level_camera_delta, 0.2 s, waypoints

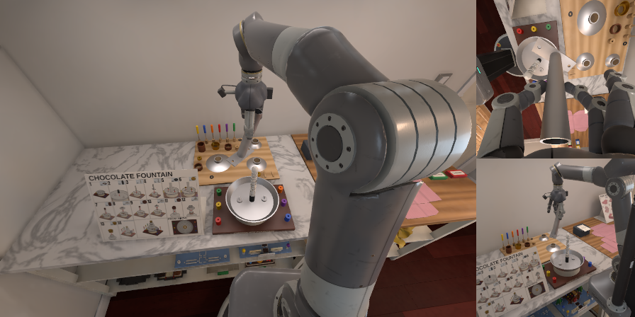R 44 382 527, 3 100 0, 12 0 99, 29, tips 0 -28 175, 30 97 176, 0 25 178, -30 96 176. Base. Camera 782, 0 71 70, 100 0 0

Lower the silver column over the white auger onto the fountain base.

R503485488499521497485t500518494i500500500m500472489r500500500 B500500500
